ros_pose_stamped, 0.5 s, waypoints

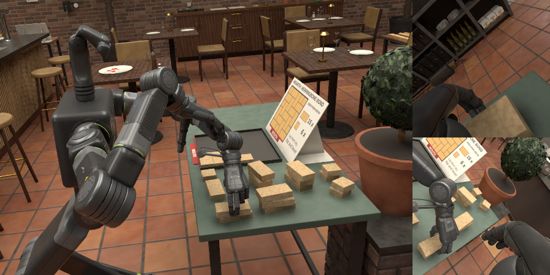R 332 -291 349, 0 0 -100, 94 35 0, 96, tips 15 -12 123, 21 106 124, 4 106 125, -13 107 122, -28 104 102. L 441 -188 47, 0 0 -100, 10 100 0, 52, tips 15 -13 124, 24 -80 126, 6 -80 125, -10 -40 65, -22 -40 58. Base. Camera 198 -1231 783, 15 90 -41, 98 -19 -7
right_pose: {position: {x: 0.3316, y: -0.2911, z: 0.3487}, orientation: {x: -0.571, y: -0.821, z: -0.003, w: 0.001}}
right_gripper: {position: 0.0960}
right_thumb: {thumb_x: 0.0149, thumb_y: -0.0120, thumb_z: 0.1231}
right_index: {index_x: 0.0211, index_y: 0.1057, index_z: 0.1242}
right_middle: {middle_x: 0.0039, middle_y: 0.1063, middle_z: 0.1253}
right_ring: {ring_x: -0.0125, ring_y: 0.1067, ring_z: 0.1216}
right_little: {little_x: -0.0282, little_y: 0.1044, little_z: 0.1022}
left_pose: {position: {x: 0.4408, y: -0.1875, z: 0.0475}, orientation: {x: -0.049, y: -0.999, z: 0.001, w: 0.001}}
left_gripper: {position: 0.0521}
left_thumb: {thumb_x: 0.0147, thumb_y: -0.0126, thumb_z: 0.1245}
left_index: {index_x: 0.0237, index_y: -0.0797, index_z: 0.1255}
left_middle: {middle_x: 0.0064, middle_y: -0.0797, middle_z: 0.1253}
left_ring: {ring_x: -0.0102, ring_y: -0.0403, ring_z: 0.0649}
left_little: {little_x: -0.0215, little_y: -0.0395, little_z: 0.0582}
base: {forward: 0.0000, left: 0.0000, turn_left: 0.000}

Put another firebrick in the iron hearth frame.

right_pose: {position: {x: 0.3320, y: -0.2913, z: 0.3486}, orientation: {x: -0.571, y: -0.821, z: -0.003, w: 0.001}}
left_pose: {position: {x: 0.4415, y: -0.1790, z: 0.0596}, orientation: {x: -0.048, y: -0.999, z: 0.001, w: 0.001}}
left_gripper: {position: 0.0362}
left_thumb: {thumb_x: 0.0177, thumb_y: -0.0451, thumb_z: 0.1174}
left_index: {index_x: 0.0228, index_y: -0.0637, index_z: 0.1234}
left_middle: {middle_x: 0.0055, middle_y: -0.0627, middle_z: 0.1212}
left_ring: {ring_x: -0.0102, ring_y: -0.0402, ring_z: 0.0596}
left_little: {little_x: -0.0208, little_y: -0.0400, little_z: 0.0546}
base: {forward: 0.0000, left: -0.0001, turn_left: 0.000}
